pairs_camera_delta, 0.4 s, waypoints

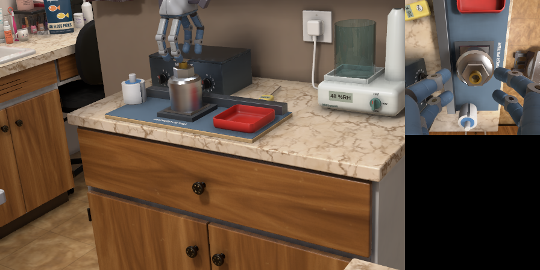R -48 -200 1537, 8 93 36, -56 34 -76, 59, tips 18 -38 146, 18 38 146, -18 38 146, -18 -38 146. Camera 517, -8 -93 -35

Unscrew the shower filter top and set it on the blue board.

position x=+1 y=+39 z=+8 rotation rx=+0.1 ry=+0.9 rz=+0.4 grip=-7 thumb thumb_x=+0 thumb_y=+4 thumb_z=+0 index index_x=+0 index_y=-5 index_z=+0 middle middle_x=+0 middle_y=-5 middle_z=+0 ring ring_x=+0 ring_y=+5 ring_z=+0
